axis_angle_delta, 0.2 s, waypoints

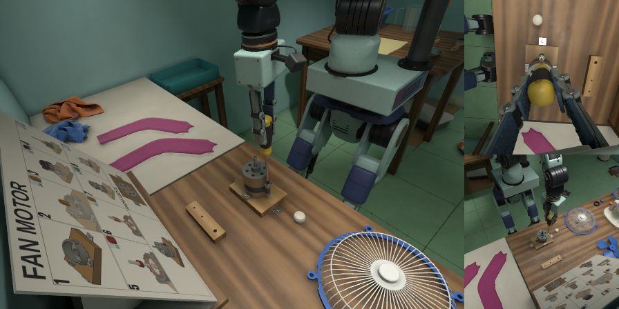R 437 37 1003, -1 4 -100, 96 29 1, 31. Base. Camera 789 385 1338, -46 -63 -63, -76 65 -10

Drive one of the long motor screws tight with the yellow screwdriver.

position: -0.2 0.0 -0.2; rotation: 0.00 0.00 -1.00 29.9; gripper: 2.0
base: 0.0 0.0 0.0
